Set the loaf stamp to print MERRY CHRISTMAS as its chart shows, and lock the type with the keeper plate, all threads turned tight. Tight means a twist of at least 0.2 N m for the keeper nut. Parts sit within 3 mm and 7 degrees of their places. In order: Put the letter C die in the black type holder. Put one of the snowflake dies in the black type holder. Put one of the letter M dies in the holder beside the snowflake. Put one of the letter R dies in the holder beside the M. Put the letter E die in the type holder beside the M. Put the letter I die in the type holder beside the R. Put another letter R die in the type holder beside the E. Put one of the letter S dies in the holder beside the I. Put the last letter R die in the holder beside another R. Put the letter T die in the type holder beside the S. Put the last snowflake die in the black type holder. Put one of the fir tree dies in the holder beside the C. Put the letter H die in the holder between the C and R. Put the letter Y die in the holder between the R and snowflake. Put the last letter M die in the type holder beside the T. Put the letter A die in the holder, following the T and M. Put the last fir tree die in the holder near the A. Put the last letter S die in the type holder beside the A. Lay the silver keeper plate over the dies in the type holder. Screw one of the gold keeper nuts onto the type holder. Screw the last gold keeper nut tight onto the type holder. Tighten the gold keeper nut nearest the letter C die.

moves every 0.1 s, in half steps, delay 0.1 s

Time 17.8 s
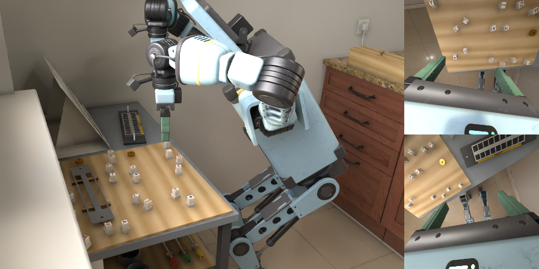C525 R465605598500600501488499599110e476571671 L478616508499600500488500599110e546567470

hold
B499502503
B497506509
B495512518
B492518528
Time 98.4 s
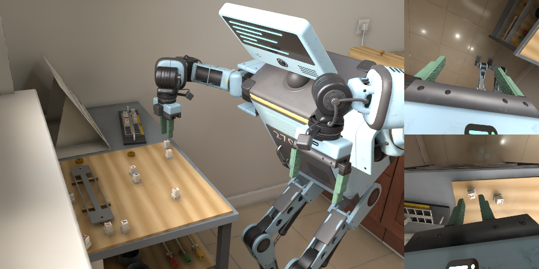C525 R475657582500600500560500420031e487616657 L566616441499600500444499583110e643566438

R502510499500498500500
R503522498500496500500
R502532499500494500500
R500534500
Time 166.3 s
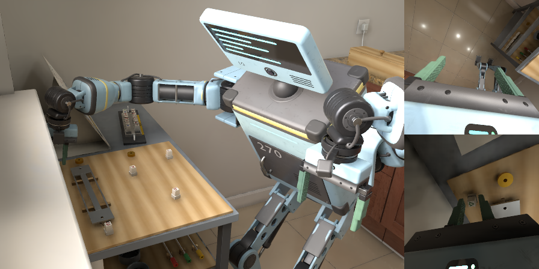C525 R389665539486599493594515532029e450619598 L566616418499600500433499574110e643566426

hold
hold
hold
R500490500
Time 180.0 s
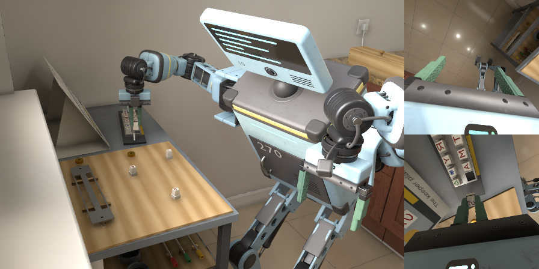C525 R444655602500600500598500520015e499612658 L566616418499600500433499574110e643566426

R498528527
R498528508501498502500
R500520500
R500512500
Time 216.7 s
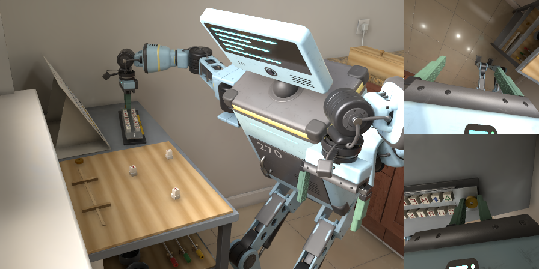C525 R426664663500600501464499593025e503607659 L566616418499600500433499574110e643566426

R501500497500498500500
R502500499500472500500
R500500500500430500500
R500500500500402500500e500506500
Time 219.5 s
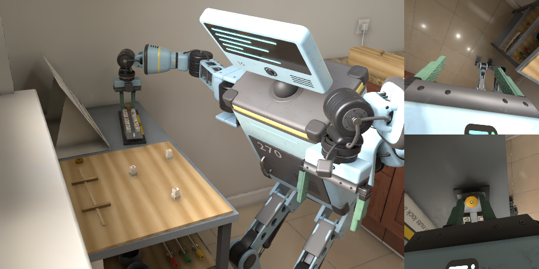C525 R426664663499600500585501553034e503610659 L566616418499600500433499574110e643566426

R500500500501396502488
R500500500500450500500
R500500500500534500500e500502500
R500500500500588500500
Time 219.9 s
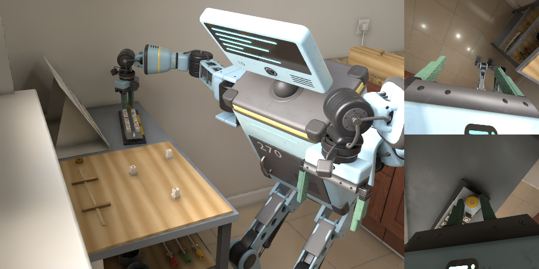C525 R426664663500600500550500587034e503611659 L566616418499600500433499574110e643566426

R500500500499604498500e502498499
R500500500497606499500
R499500498498604501500e503500501
R499500498498604501500
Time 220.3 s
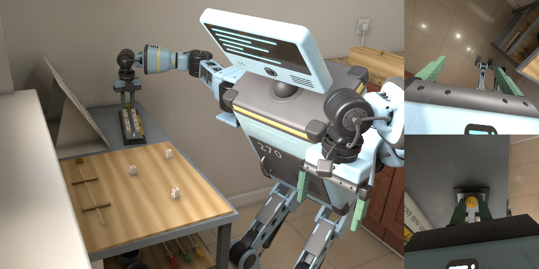C525 R426664663500600500596500527026e503610659 L566616418499600500433499574110e643566426

R499500498497606499496e497500499
R500500500497606499500
R502500499500604500500e498502501
R502500499500604500500
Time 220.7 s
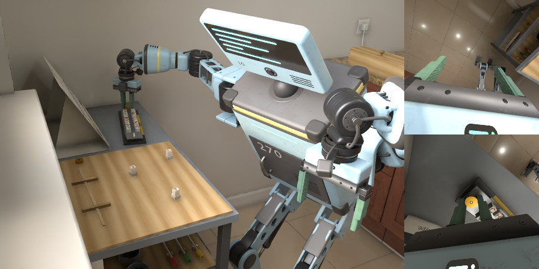C525 R426664663499600500587501450026e503610659 L566616418499600500433499574110e643566426

R502500499497606499500
R502500499497606499500e497498499
R502500499497606499500
R502500496497604499500e503500501
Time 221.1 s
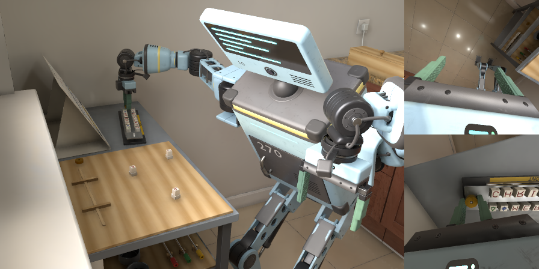C525 R425664663499600501525501403026e503609659 L566617418499600500433500574110e643566426

R502500496497604499500
R502500496497604499500e500498500
R502500496497604499500
R502500496496606498500e497500499
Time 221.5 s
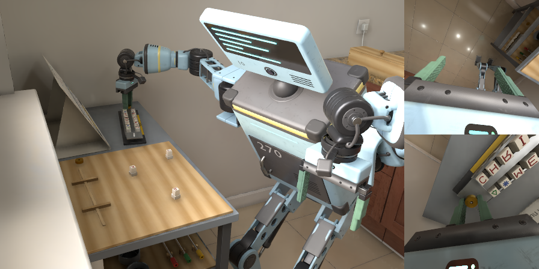C525 R426664664499600501449500414026e504608659 L566616418499600500433500574110e643566426

R502500496496606498500
R501500494497604499500e500498500
R500500496497604499500
R500500496497604499500e497500499
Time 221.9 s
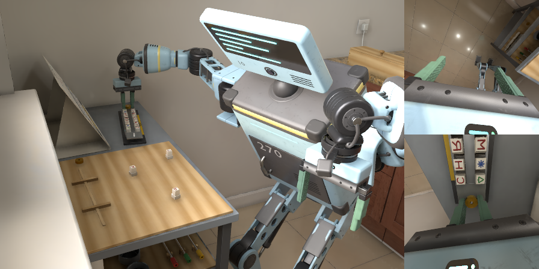C525 R426664663499600501403499476025e503608659 L566616418499600500433500574110e643566426

R501500497497604499500
R501500497497606499500e500498500
R501500497497606499500
R500500496497604499500e497498499
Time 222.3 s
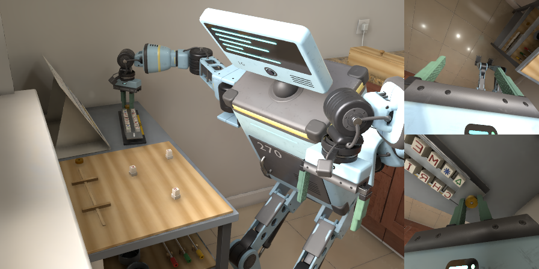C525 R426664663499600500415499552025e503607659 L566616418499600500433499574110e643566426

R500500496497604499500
R500498496497578499500
R501498497499536498500
hold
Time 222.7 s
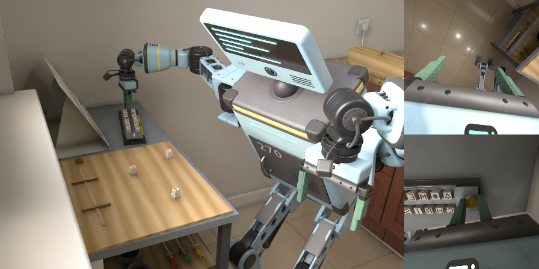C525 R426664663499600501463499593025e503606659 L566616418499600500433500574110e643566426

hold
R500500496498498501510
R500500496498492501509
R502502499500460500500e501510502
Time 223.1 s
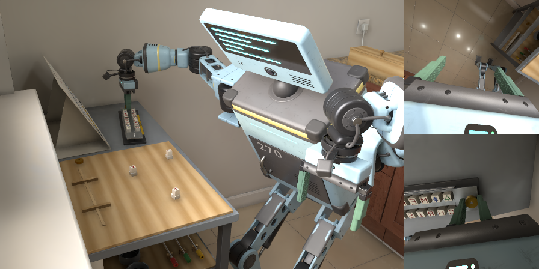C525 R426664663499600500463500593035e503606659 L566616418499600500433499574110e643566426

R501502502502424499500
R498500501502406499500
R500500500503404501500e498508501
R500500500501404502500
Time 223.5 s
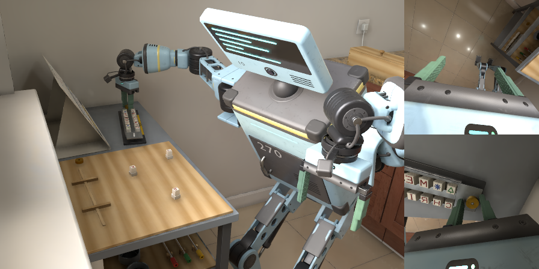C525 R426664663500600500419500559034e503607659 L566616418499600500433499574110e643566426

R500500500500404500500
R500500500502404499500e497502499
R500500500503404501500
R500500500501402502500e501508502
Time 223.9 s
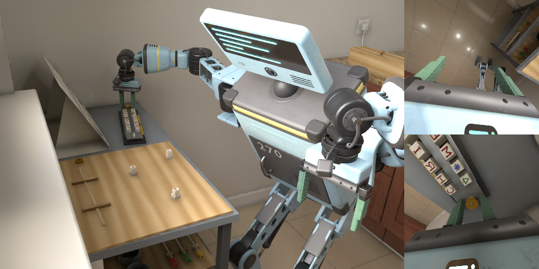C525 R426664663500600500400500490034e503608659 L566616418499600500433499574110e643566426

R500500500500404500500
R500500500500404500500
R500500500501404502500e498502501
R500500500501404502500
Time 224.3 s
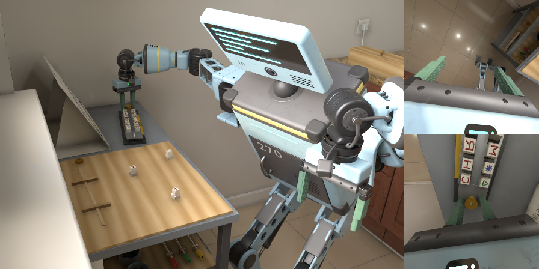C525 R426664663500600500432500426034e503609659 L566616418499600500433499574110e643566426

R500500500503416501488
R500500500500484500500e500504500
R499500498498556501500
R499500498498590501500
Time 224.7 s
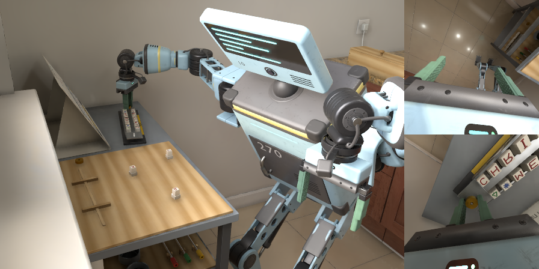C525 R426664663500600500459500409026e503609659 L566616418499600500433499574110e643566426

R499500498497596499500e500500500
R499500498497596499495
R499498498499594498500e502500499
R499498498500594500500
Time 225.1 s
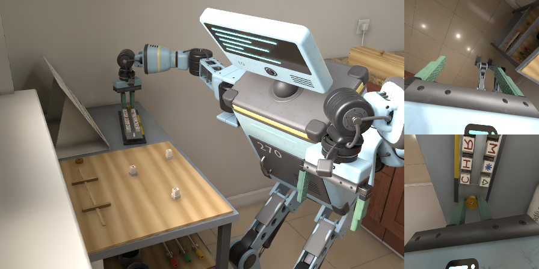C525 R426664663500600500409500458026e503608659 L566616418499600500433500574110e643566426

R499498498498596501500
R499498498498596501500e500498500
R499498498497594499500
R501498497497594499500e500500500
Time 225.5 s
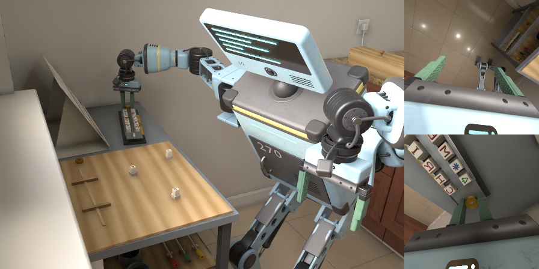C525 R426664663500600501404499529026e503607659 L566616418499600500433500574110e643566426

R501498497497594499500
R501498497499596498500e502496499
R501498497499590498500
R501498497498556501500
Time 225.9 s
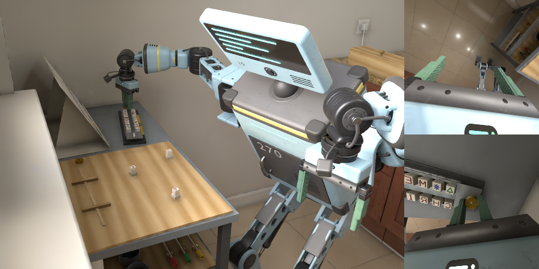C525 R426664663500600501446499584026e503606659 L566616418499600500433500574110e643566426

hold
hold
R501498497499500498500
hold
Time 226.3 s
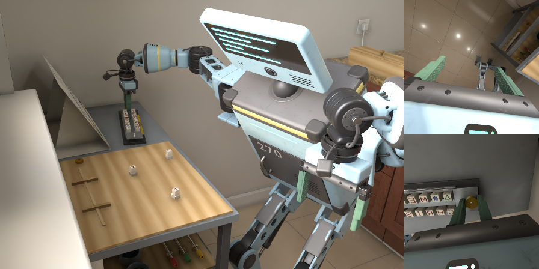C525 R426664663499600500461499592026e503606659 L566616418499600500433500574110e643566426

hold
R501498497500498500510
R501498497500498500508
hold
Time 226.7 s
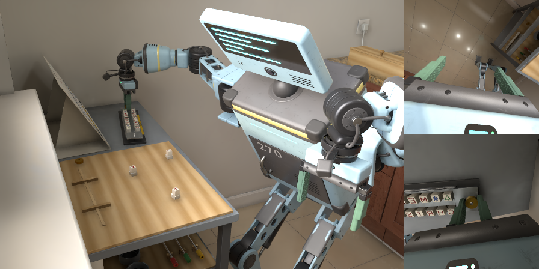C525 R425664663499600500461499592034e503606659 L566616418499600500433500574110e643566426

hold
R501500502
R503492501
R502478499
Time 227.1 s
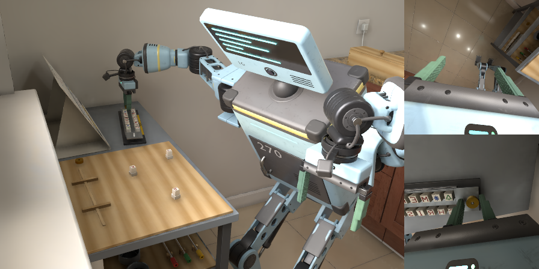C525 R426663663500600500460499592034e503606659 L566616418499600500433499574110e643566426

R503454498500498500500e503498501
R506434494500494500510e503494501
R520430480500482500500e517488504
R539440464500468500500e531486509
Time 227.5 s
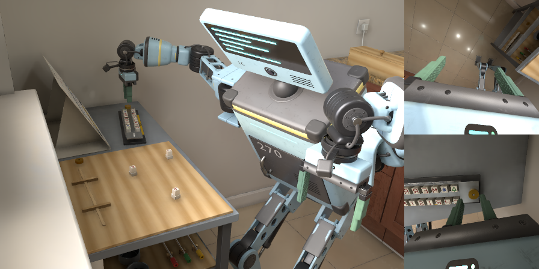C525 R428651661499600500454499589044e505604659 L566616418499600500433500574110e643566426

R553462445500454500500e548490512
R563484432500444500500e553498514
R565496423502438499500e552502512
R563500420500438500500e543504508
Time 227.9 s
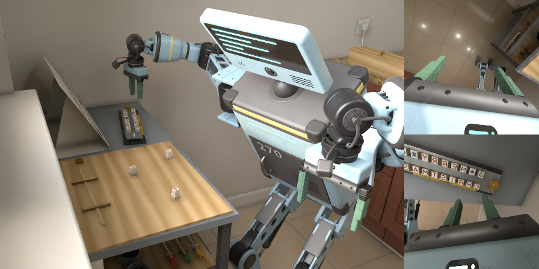C525 R441646647499600501424499564044e516603662 L566616418499600500433500574110e643566426

R560502415499438498500e533510507
R556502413499438498500e522510505
R549502410499436498500e508506502
R545502406499436498500e493510500
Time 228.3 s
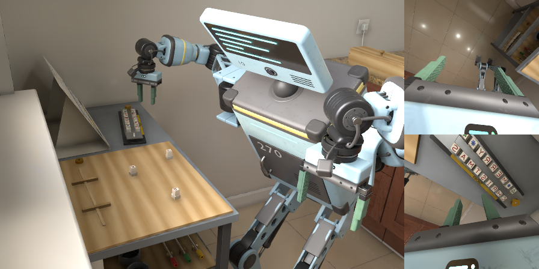C525 R453646629499600500403499522044e521605663 L566616418499600500433500574110e643566426

R536500404500438500500e478496495
R527500400500438500500e464482492
R513502397499436498500
R500502396499438498500
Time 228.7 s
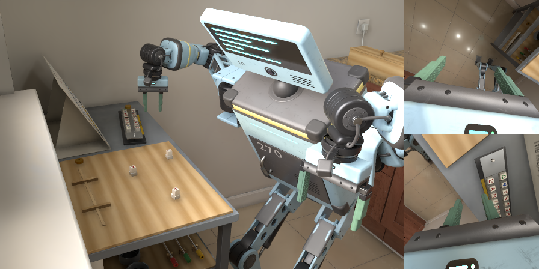C525 R459646607499600501403499475044e513603661 L566616418499600500433499574110e643566426

R484502396499438498500
R473500401499438498500
R457500406498436501500e387528448
R446500414498438501500e389536437
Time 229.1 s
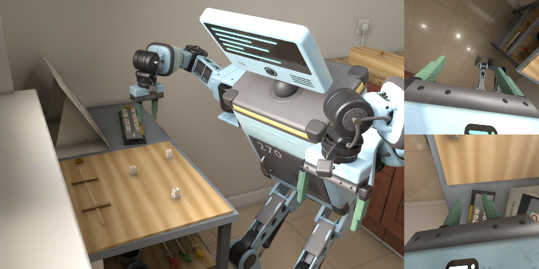C525 R454646586500600500425500433044e490607653 L566616418499600500433500574110e643566426

R435500420500438500500
R430500426500438500500
R425500434500438500500
R419500440499438503500
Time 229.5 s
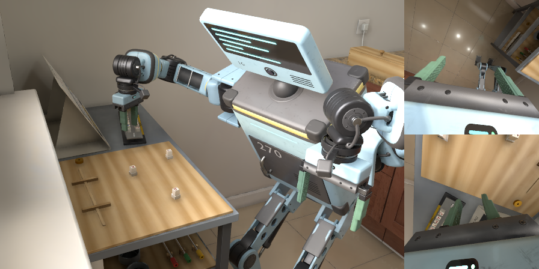C525 R439646569501600500464500407044e470613637 L566616418499600500433500574110e643566426

R414500446499440503500
R410502448501438502500
R408514452501438502500e455514425
R409528458499440503500e464508433
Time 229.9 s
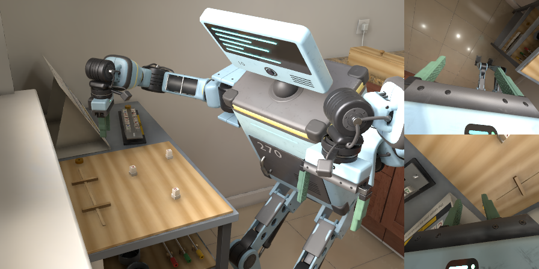C525 R420647557501600500511500401044e458618619 L566616418499600500433500574110e643566426

R417546465499446503500
R428560472499454503500
R452550483499470503500
R472530494499486503500
